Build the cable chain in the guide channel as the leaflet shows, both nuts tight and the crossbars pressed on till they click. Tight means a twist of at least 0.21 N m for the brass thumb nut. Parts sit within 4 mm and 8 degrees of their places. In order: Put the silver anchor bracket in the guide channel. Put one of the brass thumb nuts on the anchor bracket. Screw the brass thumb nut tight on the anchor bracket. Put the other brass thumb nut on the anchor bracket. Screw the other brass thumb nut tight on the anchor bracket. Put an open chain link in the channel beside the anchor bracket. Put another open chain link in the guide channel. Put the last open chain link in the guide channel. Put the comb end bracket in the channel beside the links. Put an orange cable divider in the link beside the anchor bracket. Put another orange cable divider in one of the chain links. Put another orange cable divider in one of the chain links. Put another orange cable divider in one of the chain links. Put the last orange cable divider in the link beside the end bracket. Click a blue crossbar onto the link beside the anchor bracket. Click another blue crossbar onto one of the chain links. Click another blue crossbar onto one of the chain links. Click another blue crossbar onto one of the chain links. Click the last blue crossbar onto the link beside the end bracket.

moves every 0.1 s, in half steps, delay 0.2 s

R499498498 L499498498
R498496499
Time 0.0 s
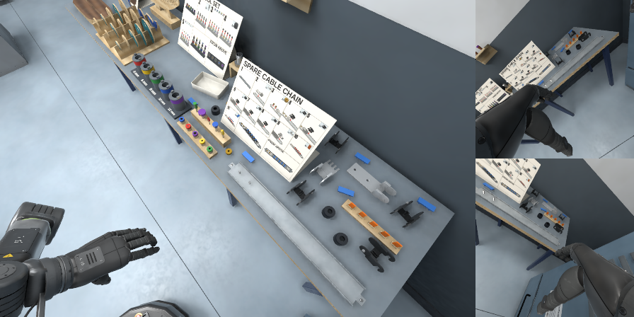C563 R501642197500600500582500558096t515488623i521606624m504606625r487607622l472604602e488648127 L433639254500600500419500442096t515512623i521394624m504394625r487393622l472396602e365640276

R497492497 L499500498
R497486497e496492501 Le496498499
R497482497e494488500
R497478497e492484500 Le487490499
R498480499e492484502 Le487492499
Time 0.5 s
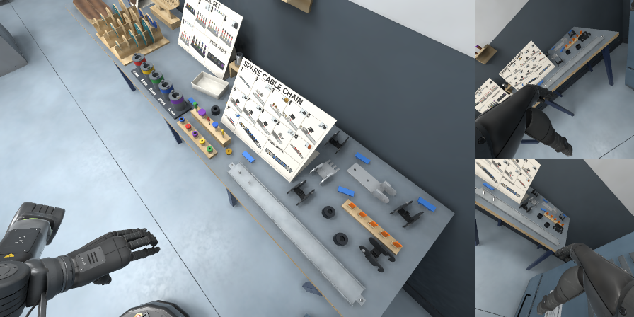C563 R501640197500600500582500558096t515488623i521606624m504606625r487607622l472604602e487646128 L433639254500600500419500442096t515512623i521394624m504394625r487393622l472396602e364639276

R499474498e492478502 Le487490499
R499470498e490474501 Le485488498
R499464498e487470499 Le483486498
R498460499501500498500e487466499 L498498499e481484497
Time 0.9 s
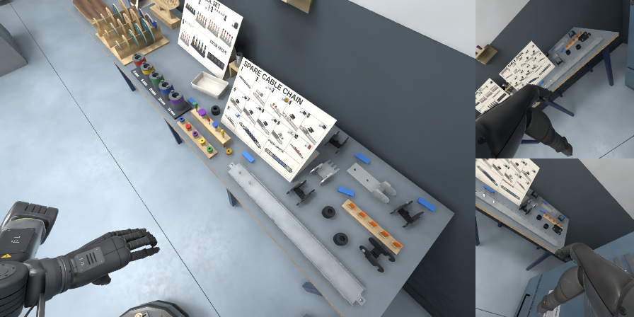C563 R500635197500600500582500558096t515488623i521606624m504606625r487607622l472604602e485642128 L433639254500600500419500442096t515512623i521394624m504394625r487393622l472396602e362637276

R497462497e489466499 Le481484497
R499460498e487462499 L499500498e481480497
R499458498e488460501 Le481478497
R499456498e488458503 Le482480497
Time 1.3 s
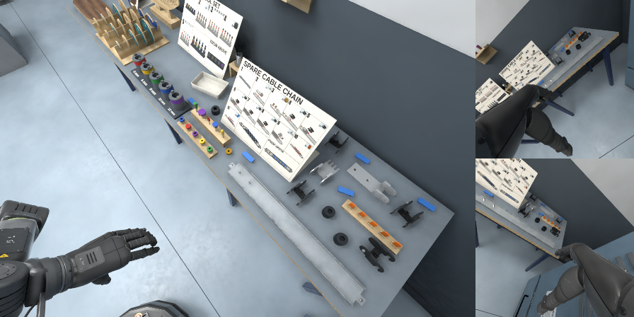C563 R500627197501600500582499558096t515488623i521606624m504606625r487607622l472604602e483634128 L433639254500600500419500442096t515512623i521394624m504394625r487393622l472396602e357633275

R499456498e488460503 Le484482496
R499450498e487454504 Le482478497
R499452498e488456503 Le481476497
R499456498e488458503 Le484478496
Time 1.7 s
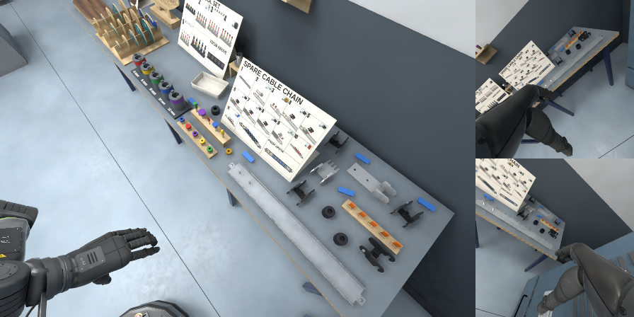C563 R500618197500600500582500558096t515488623i521606624m504606625r487607622l472604602e480625128 L433639254500600500419500442096t515512623i521394624m504394625r487393622l472396602e354629275

R499456498e490460503 Le484478496
R499454498e490456503 Le484476496
R499456498e492456502 Le484474496
R499458498e492458502 Le485474498
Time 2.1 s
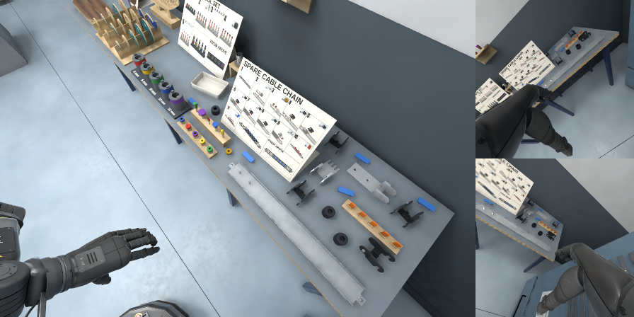C563 R500610197500600500582500558096t515488623i521606624m504606625r487607622l472604602e478618129 L433639254500600500419500442096t515512623i521394624m504394625r487393622l472396602e351625274

R499460496e493464504 L499496498e487478497
R499462496e493464504 Le489478497
R499462498501500502500e494464502 Le487474497
R499466498e496466501 Le487474497
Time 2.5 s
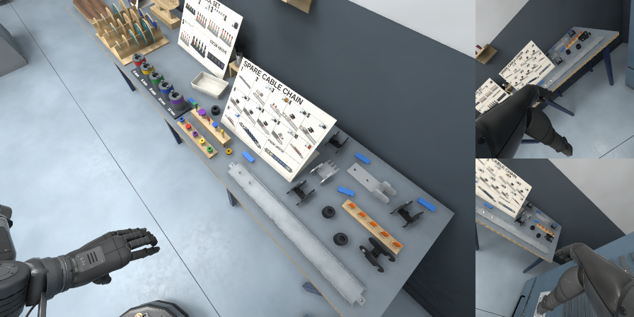C563 R500601197500600500582500558096t515488623i521606624m504606625r487607622l472604602e477609129 L433639254500600500419499442096t515512623i521394624m504394625r487393622l472396602e348620273

R499468498500500500500e497470503 Le489480499
R499470496e497476505 Le493484498
R499474496e496480509
R498476499e497482505 L498494499e496486499
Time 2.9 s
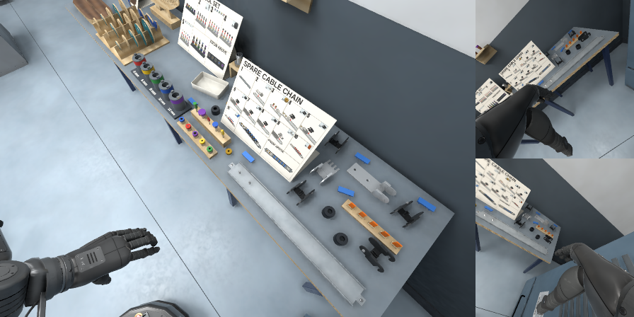C563 R501594197500600500582500558096t515488623i521606624m504606625r487607622l472604602e476602129 L433639254500600500418500442096t515512623i521394624m504394625r487393622l472396602e345615273

R499482498 Le498492499
R499484496 L499494496
R499490496
Re497502511
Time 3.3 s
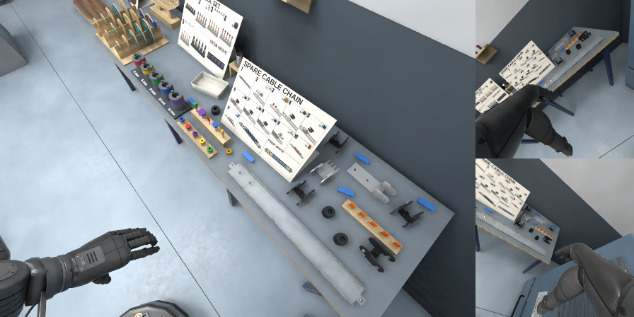C563 R501589197500600500582500558096t515488623i521606624m504606625r487607622l472604602e475598130 L433639254500600500419500442096t515512623i521394624m504394625r487393622l472396602e344612273

hold
hold
hold
hold
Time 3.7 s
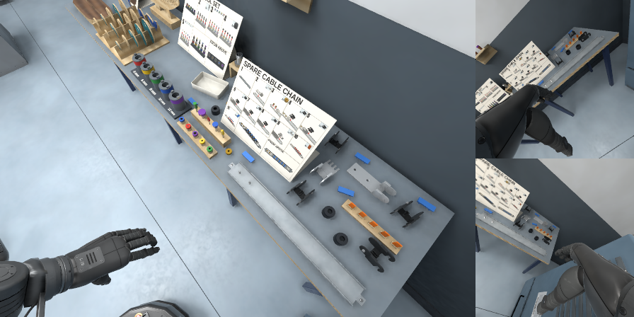C563 R501588197500600500582500558096t515488623i521606624m504606625r487607622l472604602e475598131 L433639254500600500419500442096t515512623i521394624m504394625r487393622l472396602e344612273

hold
Rr500499500
Ri501500500m501500500r500482501l500495503
Ri502500500r501452490l503467506
Ri502500500m502500500r502439461l507440489
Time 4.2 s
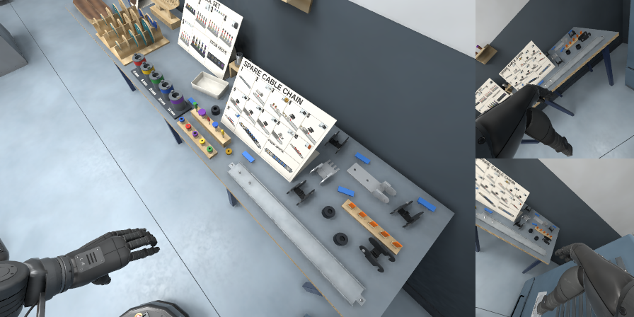C563 R501589197500600500582500558096t515488623i521606624m504606625r487601622l472603603e475598131 L433639254500600500419500442096t515512623i521394624m504394625r487393622l472396602e344612273

Rr502458450l507444459
Rl502473455
Rr501498482l501496474
hold
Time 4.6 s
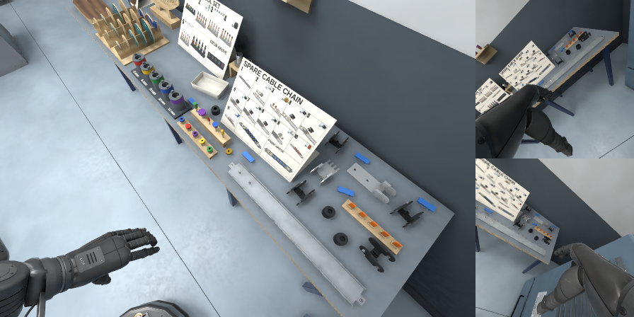C563 R501589197500600500582500558096t515488623i523606624m506606625r490540574l479537570e475598131 L433639254500600500419500442096t515512623i521394624m504394625r487393622l472396602e344612273

Rr500500498l501500498
Rr500500498 B502500501
Rl500500498 B507500503
Rl500500498 B513501505
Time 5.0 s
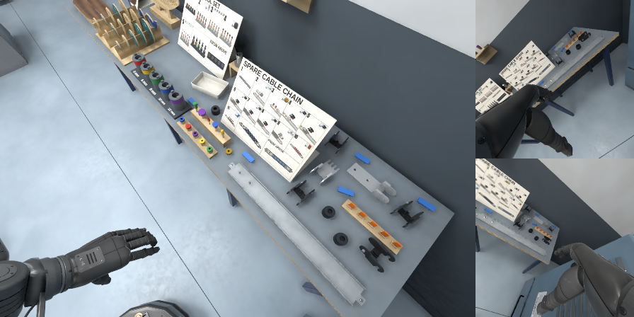C563 R501589197500600500582500558096t515488623i523606624m506606625r490540568l479539563e475598131 L433639254500600500419500442096t515512623i521394624m504394625r487393622l472396602e344612273

Rl500500498 B518501508
B524501510
B529502513
B534502514
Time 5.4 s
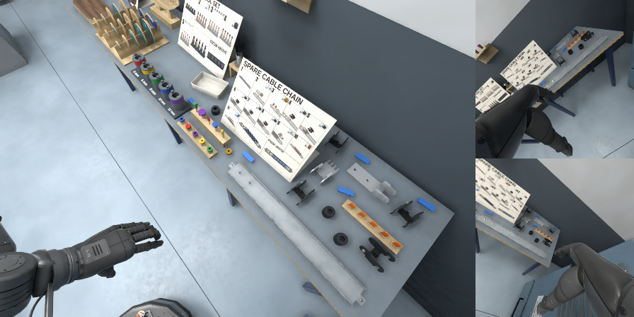C563 R505588205500600500580500560096t515488623i523606624m506606625r490540566l479539560e481598138 L436639260500600500420500440096t515512623i521394624m504394625r487393622l472396602e347612277

B538502516
B542502518
B547503520
R499498498 B550504521
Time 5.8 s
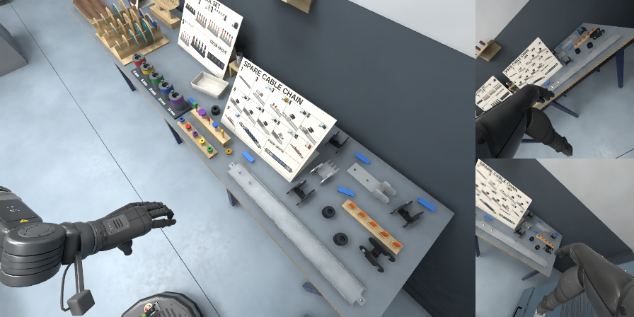C563 R513589219500600500578500563096t515488623i523606624m506606625r490540566l479539560e490598149 L442639271500600500422500437096t515512623i521394624m504394625r487393622l472396602e352612283

B554504523
B555504524
B559504525
B560504526
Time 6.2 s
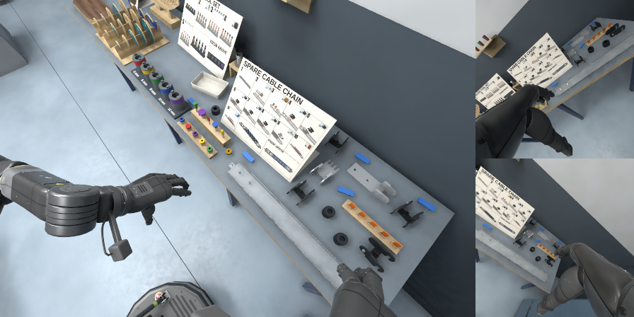C563 R526589246500600500573500568096t515488623i523606624m506606625r490540566l479539560e510598177 L452639293500600500427500431096t515512623i521394624m504394625r487393622l472396602e361612299

B561504526
B562504527
B562505527
B562505527
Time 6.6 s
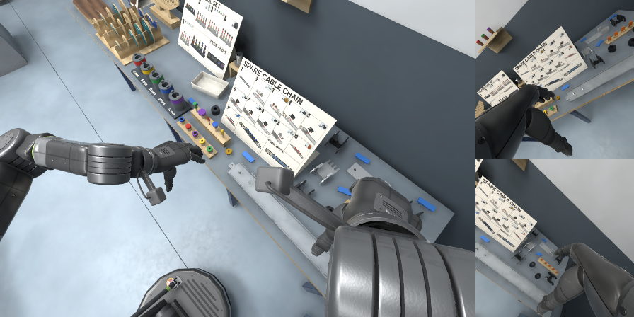C563 R538589275500600500567500574096t515488623i523606624m506606625r490540566l479539560e527598205 L460639316500600500433500426096t515512623i521394624m504394625r487393622l472396602e369612315

B561504526
B561504525
B560504525
B556504524
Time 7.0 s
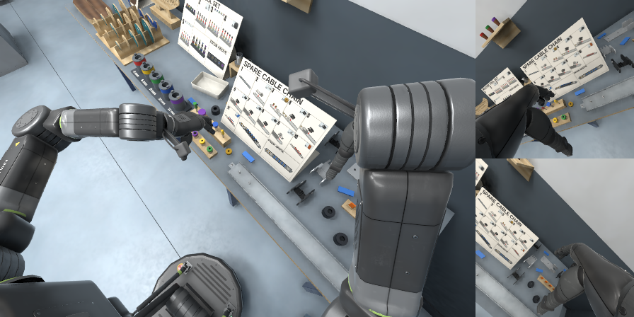C563 R547588305500600500561500579096t515488623i523606624m506606625r490540566l479539560e542598234 L466639340500600500439500421096t515512623i521394624m504394625r487393622l472396602e375612332

B553503523
B551503522
B548503521
B544503519
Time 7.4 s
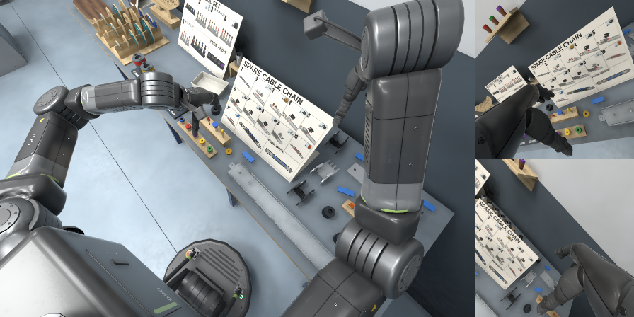C563 R553588332500600500556500583096t515488623i523606624m506606625r490540566l479539560e553598261 L470639361500600500444500417096t515512623i521394624m504394625r487393622l472396602e380612347

B540503517
B535502515
B530502513
B524501510
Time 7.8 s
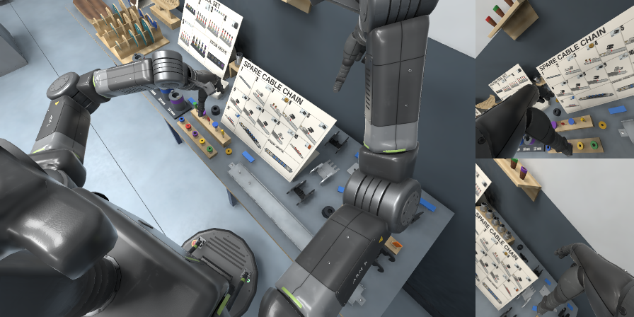C563 R557589353500600500551500586096t515488623i523606624m506606625r490540566l479539560e560598282 L472639378500600500449500414096t515512623i521394624m504394625r487393622l472396602e383612359

B519501508
B515501506
B509501504
hold
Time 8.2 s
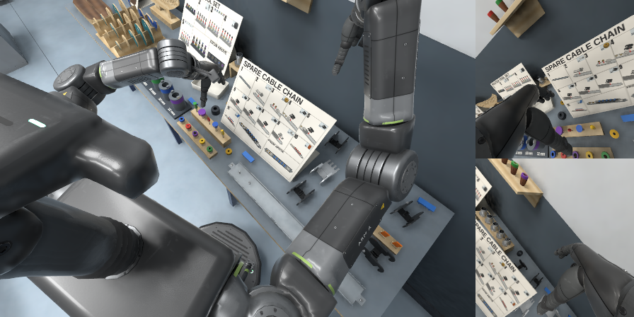C563 R558588363500600500549500587096t515488623i523606624m506606625r490540566l479539560e563598292 L473639385500600500451500413096t515512623i521394624m504394625r487393622l472396602e384612365

hold
hold
hold
hold
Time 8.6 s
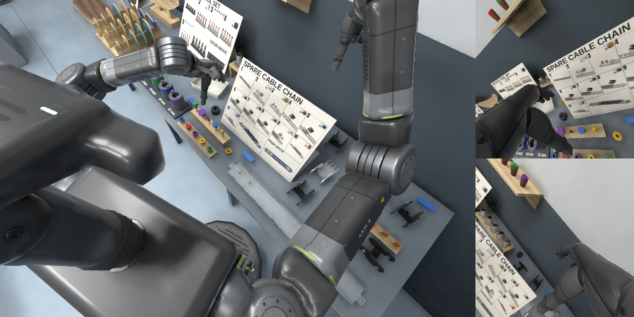C563 R558588364500600500549500587096t515488623i523606624m506606625r490540566l479539560e563598293 L473639386500600500451500413096t515512623i521394624m504394625r487393622l472396602e384612365

hold
hold
hold
hold
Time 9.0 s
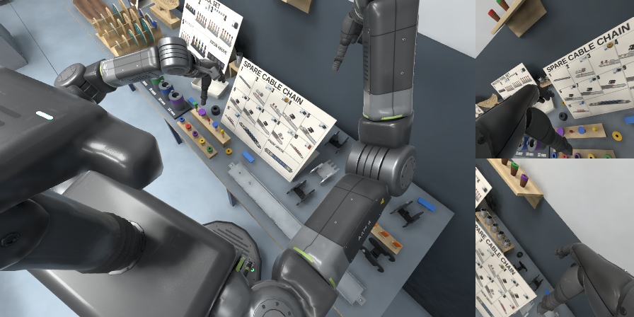C563 R558589364500600500549500587096t515488623i523606624m506606625r490540566l479539560e563598293 L473639386500600500451500413096t515512623i521394624m504394625r487393622l472396602e385612365

R508506492501502502500t500503501i500494501m500497500e511502489
R517522487501504502500t500509501i500488501m500491500e526508474
R535548476503506503500t500512501i500493501m500488500e548520449
R549570468504506505500t500506500i501495500m500495500e561530427
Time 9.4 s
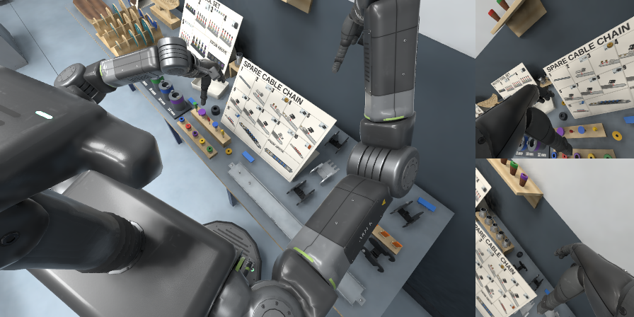C563 R560591363499600500550500586093t515492624i523598625m506602625r490540566l479539560e566599291 L473639386500600500451500413096t515512623i521394624m504394625r487393622l472396602e384612365

R558582461502506506500t500504500i501497500m500495500e562532417
R560584461502508506500t500504501i500498500m500498500r500500499e552538417
R558586461502508506500t500513501i499495500m500493500r500500498l500501498e537552430
R556582462502506506500t500502500i499500500m500499500r500501500l500500499
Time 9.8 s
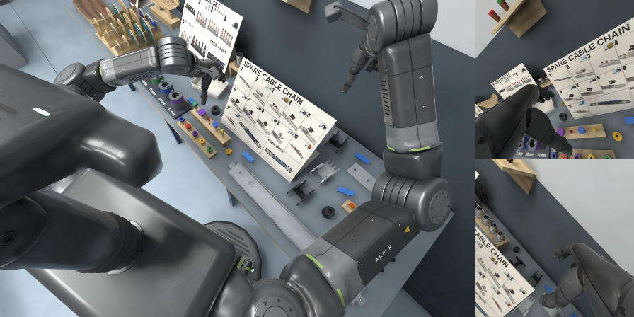C563 R571607357496600502555501584078t515500625i524593626m506594625r490540566l479539560e578606275 L473639386500600500451500413096t515512623i521394624m504394625r487393622l472396602e384612365

R558580461503506503500t500506500i500497500m500496500r500501499l500500499
R560582461503506503500t500494499i501502500m500502500r500500501l500500501
R560580461503508503500m500501500
R562582460502508506500
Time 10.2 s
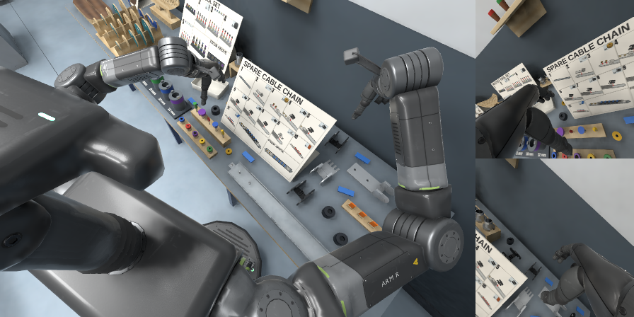C563 R583625349493600504558501581069t515506625i524591626m506590625r490540565l478539559e583617260 L473639386500600500451500413096t515512623i521394624m504394625r487393622l472396602e384612365

R562578460504508505500
R561582458503508503500
R561580458503508503500
R561580458503508503500
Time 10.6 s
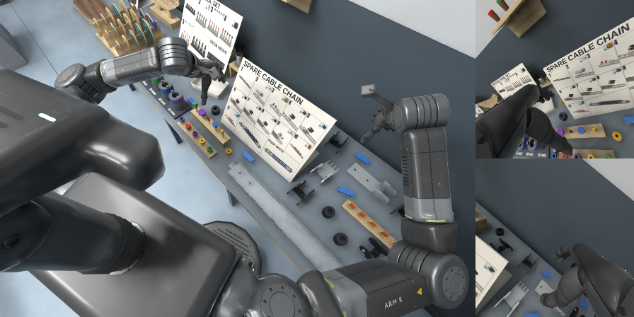C563 R596642341490599506563502578076t515501624i524592626m506592625r490540566l478539560e585625246 L473639386500600500451500413096t515512623i521394624m504394625r487393622l472396602e384612365

R560578461505508505500
R561580458505510505500
R559580459505510503500
R557578459505510503500
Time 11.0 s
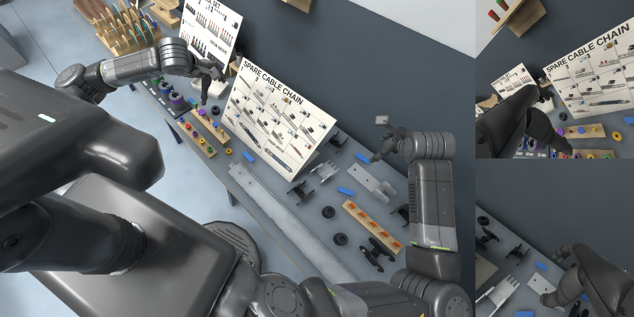C563 R609660333487599510567502574076t515501624i524593626m506592625r490540566l478539560e584629234 L473639386500600500451500413096t515512623i521394624m504394625r487393622l472396602e385612365

R557582457505510503500
R557580457507512504500
R551576461507512504500
R544568465507512502500
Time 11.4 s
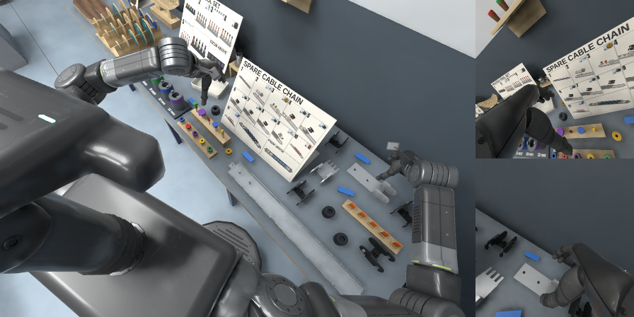C563 R621677324485598515573501569076t515501624i524593626m506592625r490540566l478539560e582633227 L473639386500600500451500413096t515512623i521394624m504394625r487393622l472396602e385612365

R529550476505510503500
R517528485504508501500
hold
R499500498
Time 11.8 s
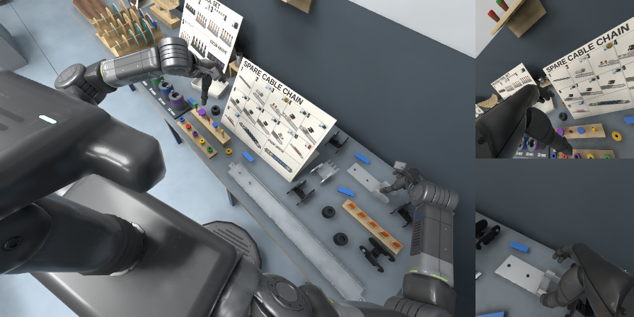C563 R629688319484597520577500563076t515501624i524593626m506592625r490540566l478539560e581636225 L473639386500600500451500413096t515512623i521394624m504394625r487393622l472396602e385612365

R498496499500500500500
R498498499
hold
hold
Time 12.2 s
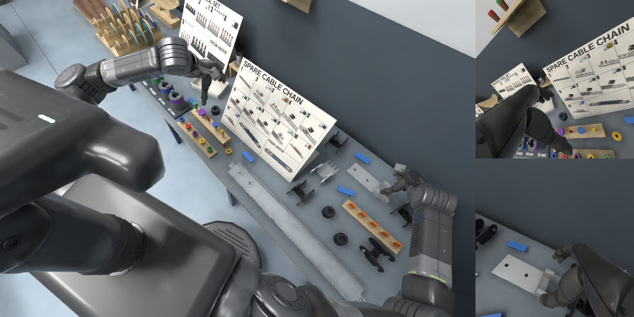C563 R629689319484597520578500563076t515501624i524593626m506592625r490540566l478539560e581636224 L473639386500600500451500413096t515512623i521394624m504394625r487393622l472396602e385612365

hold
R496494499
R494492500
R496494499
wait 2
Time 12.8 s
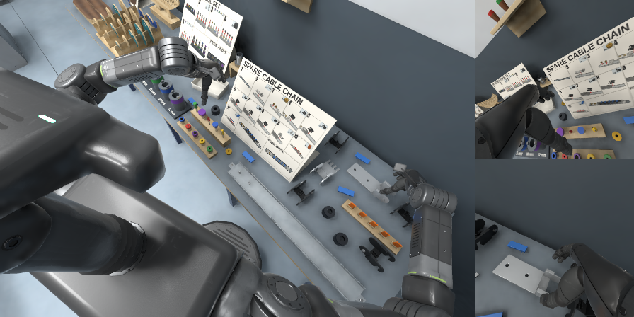C563 R629688319484597520578500563076t515501624i524593626m506592625r490540566l478539560e581636224 L473639386500600500451500413096t515512623i521394624m504394625r487393622l472396602e385612365

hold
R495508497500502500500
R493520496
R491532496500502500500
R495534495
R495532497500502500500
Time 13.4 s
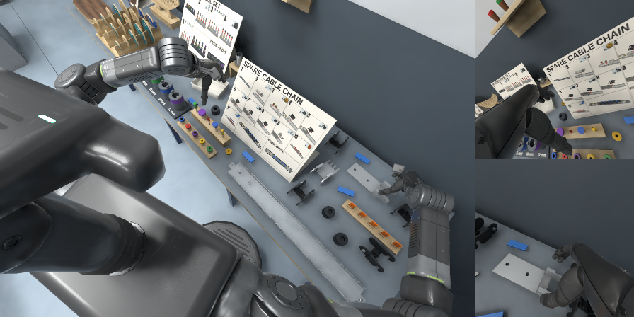C563 R628692319484597520578500562076t515501624i524593626m506592625r490540566l478539560e580637224 L473639386500600500451500413096t515512623i521394624m504394625r487393622l472396602e385612365

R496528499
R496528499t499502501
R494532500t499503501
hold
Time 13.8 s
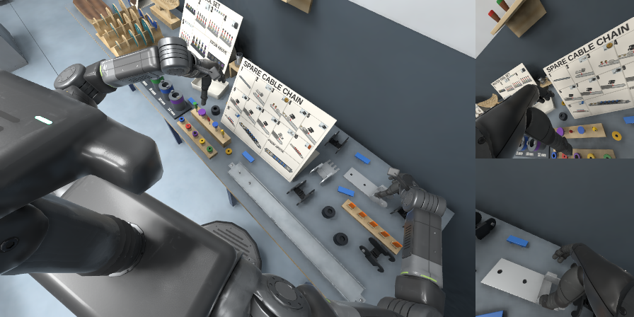C563 R628695318484596521579500561078t516499624i524593626m506592625r490540566l478539560e579639225 L473638386500600500451500413096t515512623i521394624m504394625r487393622l472396602e385612365

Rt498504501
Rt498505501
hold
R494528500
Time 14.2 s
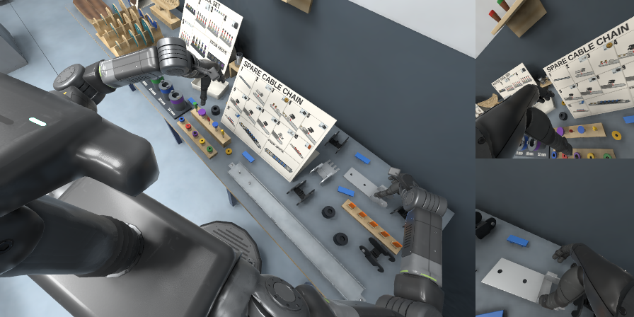C563 R628695318482596520579502561078t516499624i524593626m506592625r490540566l478539560e579639226 L473639386500600500451500413096t515512623i521394624m504394625r487393622l472396602e385612365

R496518499t497506501
R496504499
R496486499
R498470499
R500464500
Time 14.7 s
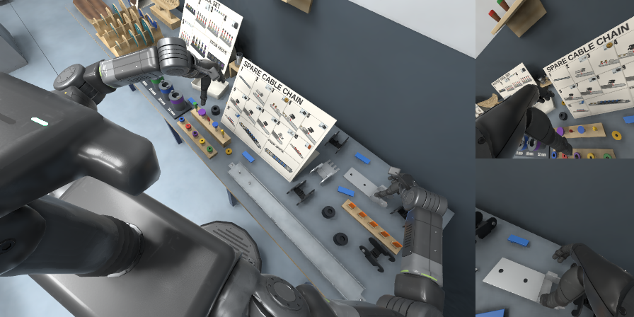C563 R627695318482596519579502562075t514502625i524593626m506592625r490540566l478539560e580638225 L473639386500600500451500413096t515512623i521394624m504394625r487393622l472396602e385612365

R498468499t501499500
Rt502497500
R498492499t502497499
hold
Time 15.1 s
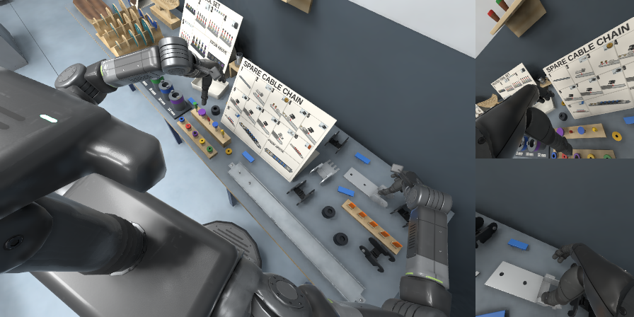C563 R628689318484597520579500561073t514504625i524593626m506592625r490540566l478539560e580636223 L473639386500600500451500413096t515512623i521394624m504394625r487393622l472396602e385612365

hold
R489500491500494500500
R482506480500490500500
R482520478500490500500
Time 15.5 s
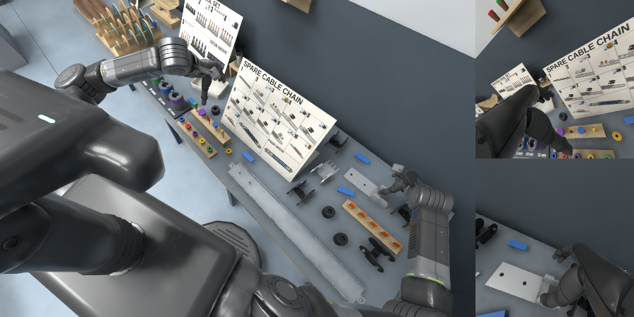C563 R628689318484597520579500561075t515502624i524593626m506592625r490540566l478539560e580636223 L473639386500600500451500413096t515512623i521394624m504394625r487393622l472396602e385612365

R485532483502492499500 L498498499
R492536492
R495532497500498500500
R498524499
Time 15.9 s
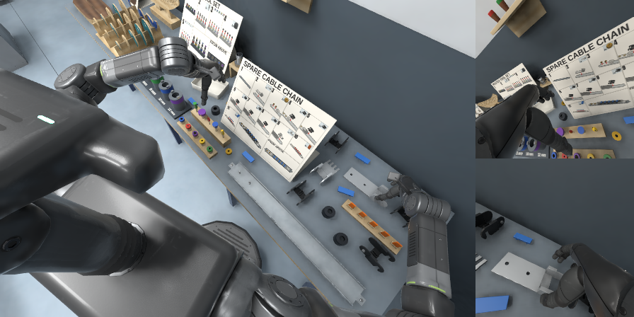C563 R624695314483597520575500567075t515502624i524593626m506592625r490540566l478539560e579637219 L473639386500600500451500413096t515512623i521394624m504394625r487393622l472396602e385612365

R498514499
hold
hold
hold
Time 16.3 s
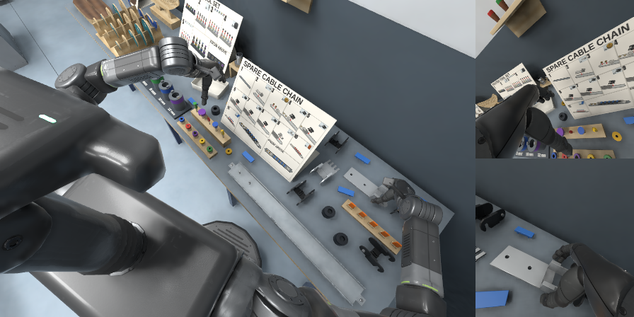C563 R624699315482597519574500567075t515502624i524593626m506592625r490540566l478539560e579639220 L474639386500600500451500413096t515512623i521394624m504394625r487393622l472396602e385612365

hold
Rt500507500i500496500m500495500
hold
Rt500506500i500496500m500495500
Rt500505500i500496500m500495500
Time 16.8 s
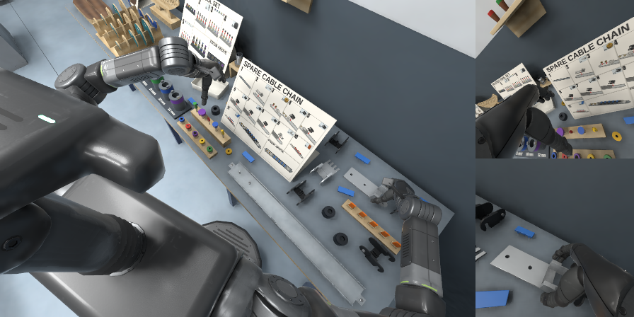C563 R624699314483597519574500567069t515505624i524590626m506589625r490540566l478539560e579639220 L473639386500600500451500413096t515512623i521394624m504394625r487393622l472396602e385612365

Rt500505500i500496500m500495500
Rt500505500i500496500m500495500
Rt500499500i500496500m500495500
Rt500499500i500496500m501500500
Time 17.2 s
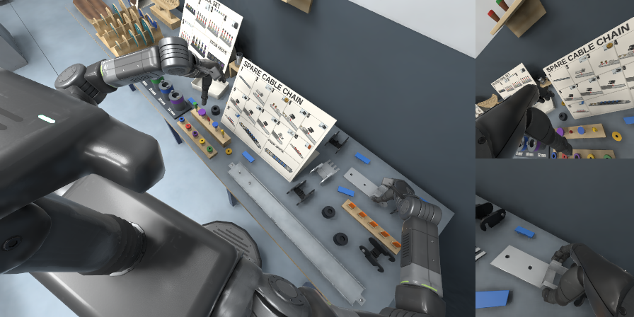C563 R624699315482597519574500567057t515511624i524585626m506583625r490540566l478539560e579639220 L473639386500600500451500413096t515512623i521394624m504394625r487393622l472396602e385612365

Ri500495500
Ri500495500m500501500
Rt500506500i499498499m500497499
Rt501518498i499493499m499491498r500501498l501500498
Rt502529495i499488498m499486497r500500497
R498494499t502531494i499485498m499486497r500500497l501500497
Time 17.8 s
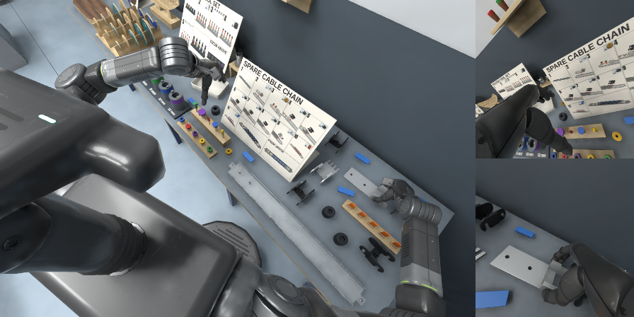C563 R624699315482597519574500567055t515511624i524581625m507581625r490540566l478539560e579639220 L474639386500600500451500413096t515512623i521394624m504394625r487393622l472396602e385612365

R500486500t502531494i499483498m500484497r500500497
R499472498r500500497l501500497
R498454499r500500497
R495448497t502532493r500500497l500500498
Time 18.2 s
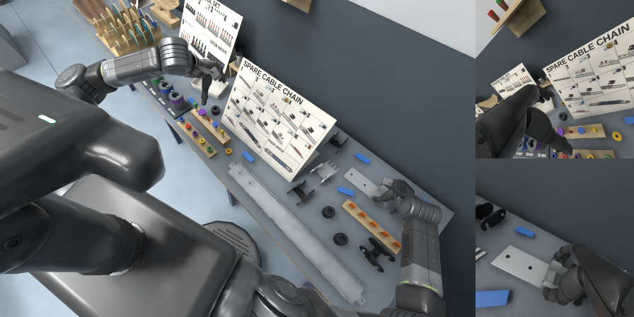C563 R624698315482597519574500567052t515513624i524580625m506580625r490540562l479539556e579638220 L474639386500600500451500413096t515512623i521394624m504394625r487393622l472396602e385612365

R496452495r500500497l500500498
R496470495
R497492497t503532493r500501498l500501498
R498504499
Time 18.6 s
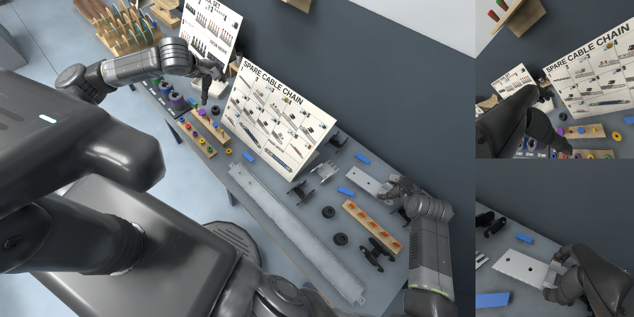C563 R624689314483597519574500567052t514512624i524579626m507580625r491540559l479539553e580634217 L473639386500600500451500413096t515512623i521394624m504394625r487393622l472396602e385612365

hold
R498498501r499501499l500501499
hold
hold
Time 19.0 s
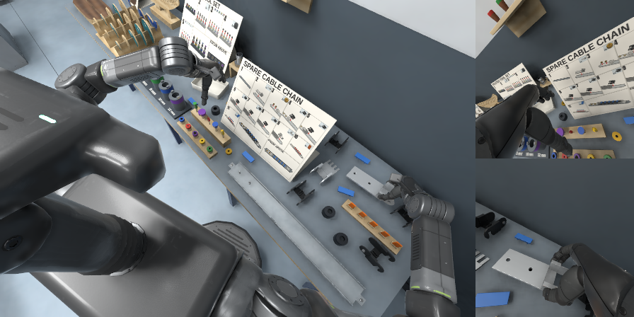C563 R624690314483597519574500567052t515512624i524579626m507580625r491541557l479540552e580634217 L474639386500600500451500413096t515512623i521394624m504394625r487393622l472396602e385612365

Rr500502499l500501500
Re492516502
Re485532504
Re479540506
Re480540510
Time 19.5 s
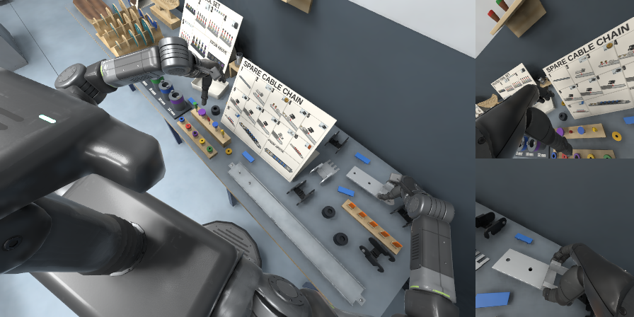C563 R624690314483597519574500567052t515512624i524579626m507580625r490543556l478542551e579638218 L474639386500600500451500413096t515512623i521394624m504394625r487393622l472396602e385612365

Re480536512
hold
hold
hold
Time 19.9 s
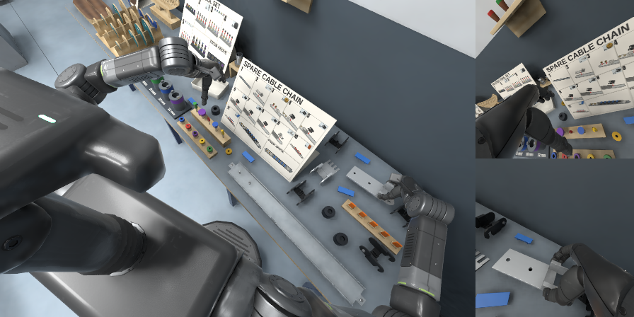C563 R624690314482597519574500567052t515512624i524579626m507580625r490543556l478542551e575644220 L473639386500600500451500413096t515512623i521394624m504394625r487393622l472396602e385612365

R487488497501500502500
R474480495497498505500t504532493
R448466492494496510500
R425456490491496513500
